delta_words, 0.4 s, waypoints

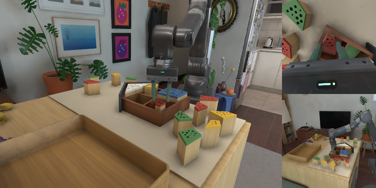R 81 244 626, 0 100 0, -99 0 13, 43. Base. Camera 354, 1 35 94, 100 -2 0

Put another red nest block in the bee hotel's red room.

R left 51 up 18 away 43 ccw 10 open 21 B500500500
